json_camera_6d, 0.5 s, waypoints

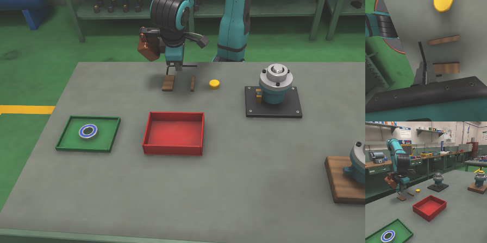R -12 -176 1019, 9 46 88, -7 89 -45, 5. Camera 662, -7 -68 -73
{"arm": {"position": [-0.012, -0.176, 1.019], "rotation": [0.993, 0.025, -0.113, -0.074, 0.889, -0.453], "gripper": 0.005}}

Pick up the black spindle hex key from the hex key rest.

{"arm": {"position": [-0.008, -0.190, 1.043], "rotation": [0.993, 0.023, -0.113, -0.033, 0.996, -0.085], "gripper": 0.006}}
